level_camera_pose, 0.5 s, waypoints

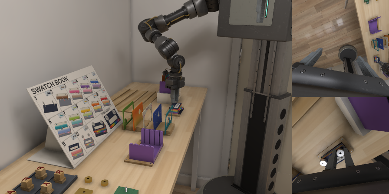R 153 442 1348, 0 100 0, 67 0 74, 22. L 356 14 729, 0 100 0, -62 0 79, 110. Base. Camera 494, 0 30 95, 100 0 0
R538610587500600500567500574022 L589503432500600500438500579110 B500500500

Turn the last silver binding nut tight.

R538611587500600500558500581037
